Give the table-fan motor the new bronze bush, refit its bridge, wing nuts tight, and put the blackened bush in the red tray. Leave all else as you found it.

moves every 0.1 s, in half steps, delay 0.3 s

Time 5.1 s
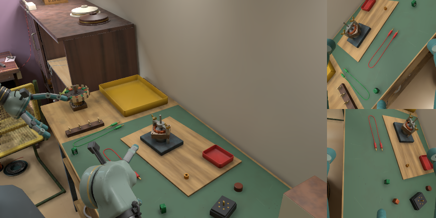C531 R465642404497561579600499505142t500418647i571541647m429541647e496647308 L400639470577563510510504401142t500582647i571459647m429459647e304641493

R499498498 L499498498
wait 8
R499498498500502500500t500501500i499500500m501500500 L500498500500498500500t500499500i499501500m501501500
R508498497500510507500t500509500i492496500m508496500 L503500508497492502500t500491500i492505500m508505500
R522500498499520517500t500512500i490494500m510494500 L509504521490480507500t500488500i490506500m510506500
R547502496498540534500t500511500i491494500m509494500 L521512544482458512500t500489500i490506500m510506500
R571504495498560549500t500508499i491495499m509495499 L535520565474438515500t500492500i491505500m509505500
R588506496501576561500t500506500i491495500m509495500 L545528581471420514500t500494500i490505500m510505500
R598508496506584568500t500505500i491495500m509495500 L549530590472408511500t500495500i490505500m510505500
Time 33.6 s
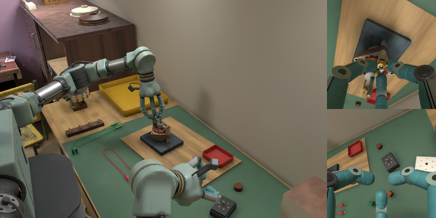C531 R519646397551562560494572431023t500480633i517510632m483510632e478656311 L482672528513598484484518597017t500517646i514492647m485492647e406631539

L498498497480348527500
L498494497480356525500
L496488498482370521500
L497480499488408515500
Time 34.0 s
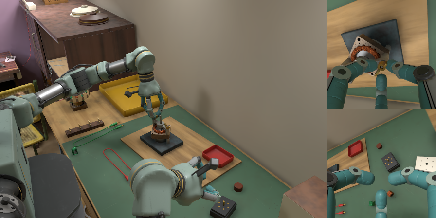C531 R519646397551562560494572431023t500480633i517510632m483510632e478656311 L482672528513598484415520549017t500516647i514492647m485492647e407635538

L496468500494460506500
L497468502500498500500
L496476500
hold
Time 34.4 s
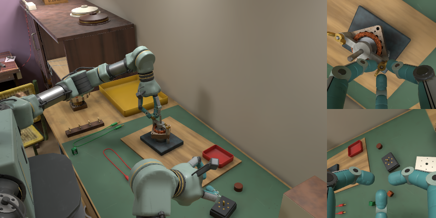C531 R519646397551562560494572431023t500480633i517510632m483510632e478656311 L482671528513598483403509477017t500517647i514492647m485492647e408637537

Lt500501500
hold
hold
L498496501506534494500
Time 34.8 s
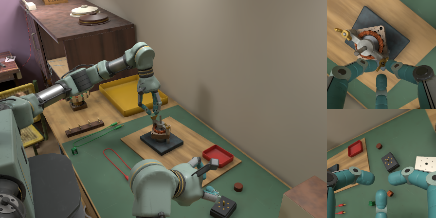C531 R519646397551562560494572431023t500480633i517510632m483510632e478656311 L481667528513598483403508475016t500516647i514492647m485492647e408635537

L497496499509570487500
L497496499514608481500
L497498499516630478500e498486501
L497498499520642475500
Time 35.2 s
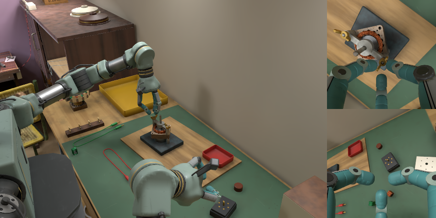C531 R519646397551562560494572431023t500480633i517510632m483510632e478656311 L481667529513598484402510484017t500517647i514492647m485492647e408634537

L497498499520646475500
L497498499520648475500
L497498499520650475500
L497496499519650474500
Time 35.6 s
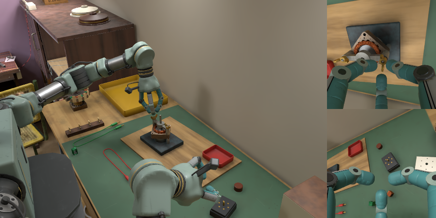C531 R519646397551562560494572431023t500480633i517510632m483510632e477656311 L481667529513598484424520562017t500517647i514492647m485492647e406631538

L497498499519650474500
L497496499519650474500
L497498499520650475500
L497496499520650475500
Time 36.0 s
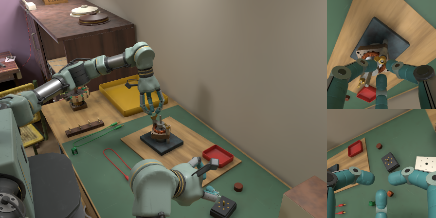C531 R519646397551562560494572431023t500480633i517510632m483510632e477656311 L481667529513598483498517599017t500517647i514492647m485492647e405627539

L497498499520648475500
L497496499519648474500
L497498499519650474500
L497498499519650474500
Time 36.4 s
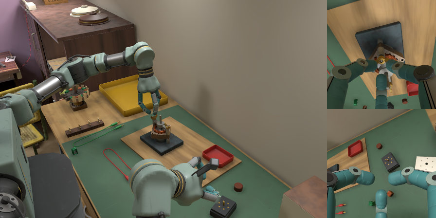C531 R519646397551562560494572431023t500480633i517510632m483510632e477656311 L481667529512598484567504574017t500517647i514492647m485492647e405624539

L497498499520650475500e502494496
L497498499520650475500
L499496498519650474500
L499496498519650474500
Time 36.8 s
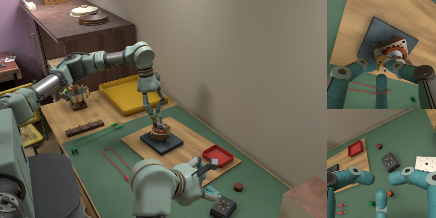C531 R519646397551562560494572431023t500480633i517510632m483510632e477656311 L481667529513598483599487499017t500517647i514492647m485492647e404621539

L497498499519650474500
L497498499520650475500
L498498501520650475500
L497500499520648475500
